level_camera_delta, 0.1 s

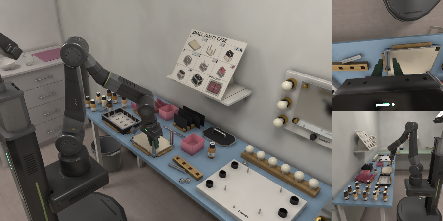R -55 837 1124, 13 98 12, -67 0 74, 27. Base. Camera 908, 0 50 87, 100 0 0

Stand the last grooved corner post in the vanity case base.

R501490500 B500500500
